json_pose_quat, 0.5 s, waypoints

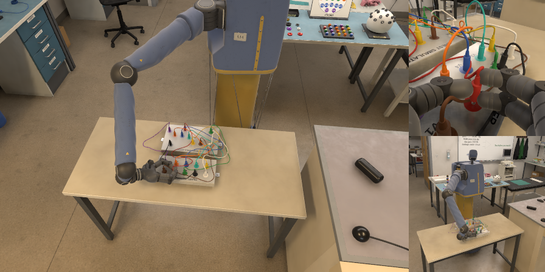R 723 -393 67, -38 87 -32, 91 42 6, 3, tips 0 -15 158, 15 9 162, -15 11 160. Base. Camera 1490 -229 1249, -64 -1 -77, -1 100 0
{"arm": {"position": [0.723, -0.393, 0.067], "rotation": [0.479, -0.424, -0.693, -0.334], "gripper": 0.003, "thumb": [0.000, -0.015, 0.158], "index": [0.015, 0.009, 0.162], "middle": [-0.015, 0.011, 0.160]}, "base": [0.000, 0.000, 0.000]}

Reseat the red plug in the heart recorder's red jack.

{"arm": {"position": [0.723, -0.395, 0.065], "rotation": [0.498, -0.415, -0.678, -0.347], "gripper": 0.000, "thumb": [0.000, 0.002, 0.148], "index": [0.015, -0.009, 0.151], "middle": [-0.015, -0.002, 0.152]}, "base": [0.000, 0.000, -0.001]}
